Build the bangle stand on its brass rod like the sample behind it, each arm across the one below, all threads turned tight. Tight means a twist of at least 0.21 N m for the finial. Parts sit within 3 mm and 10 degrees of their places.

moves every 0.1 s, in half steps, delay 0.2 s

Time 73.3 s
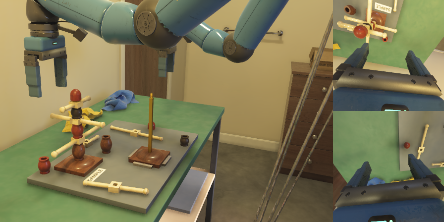C519 R501570551500600500473500404094e556535498 L429559439500600500473500404094e497513399

hold
L506502492500502502500
L514508480502504506492
L533518469504508512500
L557528459508514520482
L575530460509518526500
L581526466511520528481
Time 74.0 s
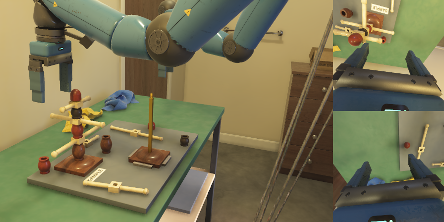C519 R501570551500600500473500404094e556535498 L434562434493600503468500405094e503520395

L583522472511520526500
L585518474511518524500
L573512480510514520500
L550508485508510512500
L526504491504506506500
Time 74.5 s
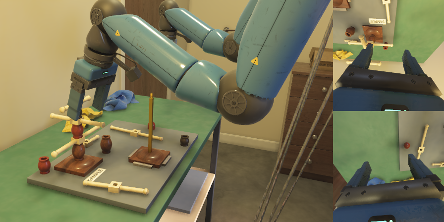C519 R501570551500600500473500404094e556535498 L456569425470594516452500412074e534541378

L510502496
hold
hold
hold
B501496499
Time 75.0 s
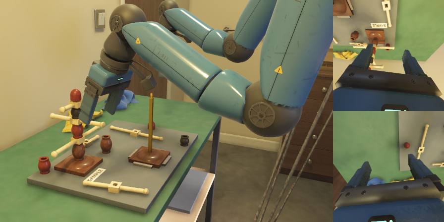C519 R501570551500600500473500404094e556535498 L461569424467592520449500414074e544544373

B505485497
B510470494
B514457491
B516449489
B517446488
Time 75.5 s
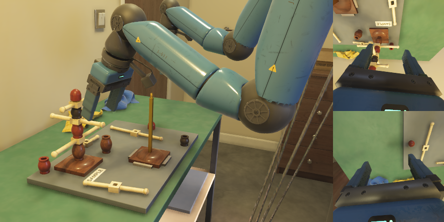C519 R503569559500600501472501404094e557535504 L461569432467592521448501415074e544544380

R502502506 B517447488
B515453489
B512464492
B507478495
B502492498
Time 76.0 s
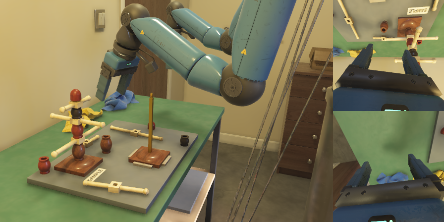C519 R509571596500600499467499405094e560535536 L462569471468592521444499417074e541544412

hold
hold
hold
hold
hold
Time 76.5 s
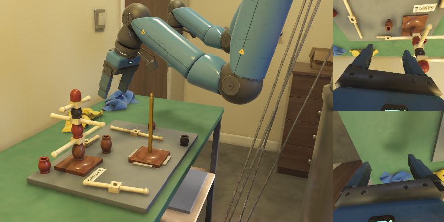C519 R510570597500600500467500406094e561535542 L462569473468592522444500417074e541544418

L502514502502502502500 B500500500
L504532494504506506492
L508554482510512514500
L511570478516516520482
L508578482519520522500
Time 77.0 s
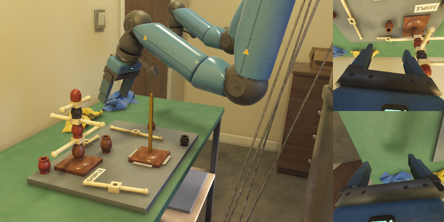C519 R510571599500600500467500406094e561535542 L462573474467591523442500419074e544544416

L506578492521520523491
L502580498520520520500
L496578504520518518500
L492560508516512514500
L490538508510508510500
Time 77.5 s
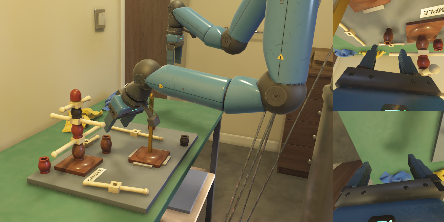C519 R510570598500600500467500406094e561535542 L464593470457578545428500430055e560545406

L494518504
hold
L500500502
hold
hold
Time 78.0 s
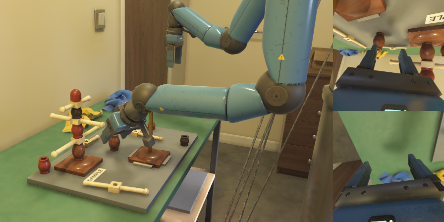C519 R510570598500600500467500406094e561535542 L462603472454571554424500435055e560545406

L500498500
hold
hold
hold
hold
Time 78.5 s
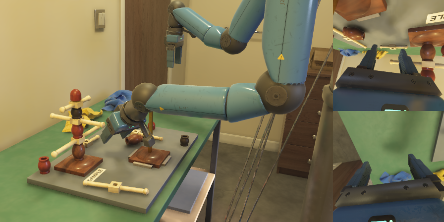C519 R510570598500600500467500406094e561535542 L462603472454571554424500435055e560545406

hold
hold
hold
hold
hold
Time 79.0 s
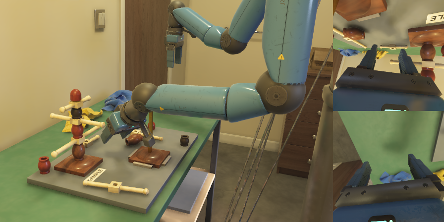C519 R510570598500600500467500406094e561535542 L462603472454571554424500435055e560545406

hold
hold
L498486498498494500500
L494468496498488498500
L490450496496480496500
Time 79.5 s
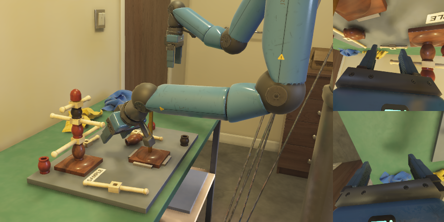C519 R510570598500600500467500406094e561535542 L462603472454571554424500435055e560545406

L490438496494472494500
L492434500494466494500
L496436504496464494500
L504442514496464494500
L509450524496466492500
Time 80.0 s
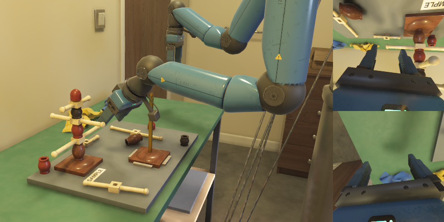C519 R510570598500600500467500406094e561535542 L460589471447575540439500420055e559545405

L517462532496464492500
L525472539496464492500
L529482543498464492500
L531490543498464490500
L533498543498462490500
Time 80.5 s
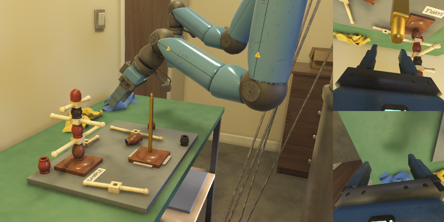C519 R510570598500600500467500406094e561535542 L465577479442580516473500404055e552545411

L533504543500462490500
L533512543500464490500
L535518543500464490500
L535526539502464492500
L533536537502464492500
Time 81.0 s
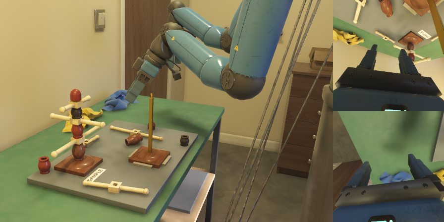C519 R510570598500600500467500406094e561535542 L474578491448585495508499400055e545543424

L529548531502464490500
L523556525504464490500
L516568514506464490500
L506570504506466492500
L498558498504474494500
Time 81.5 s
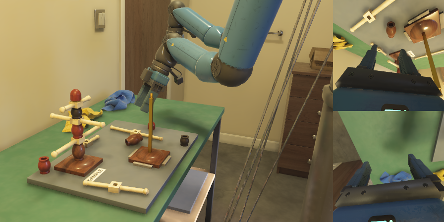C519 R510570598500600500467500406094e561535542 L481589499458589482538499408055e540539438

L496540496502484496500
L496518496
L498504498
hold
hold
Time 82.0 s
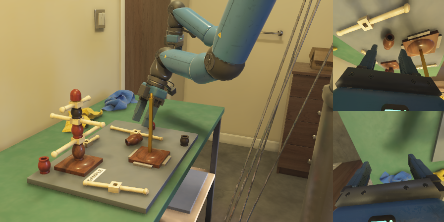C519 R510570598500600500467500406094e561535542 L481602499466591476557500418055e537537443

L498508498
L492520494
L486538490
L480550488
L480552488
